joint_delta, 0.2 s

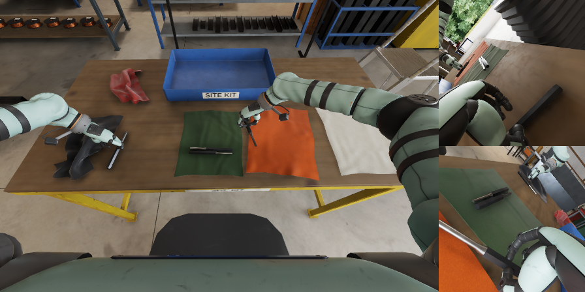R joints 70 45 -80 74 133 -57 -49, 513 -106 26, 0 0 -100, 0 100 0, 3, tips 13 26 91, 19 46 92, 6 38 53. L joints 53 79 -75 81 155 -74 -83, 411 384 23, -1 0 -100, 11 99 0, 14, tips 14 -20 91, 15 -58 91, 5 -36 62. Torso joints 303. Base. Head 0 55. Camera 100 1 556, 52 0 -86, 0 -100 0

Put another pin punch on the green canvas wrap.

R505509490524478530534497t503510495i498492495m500500500 L500500500500500500500499i500500500m500500500 B500500500
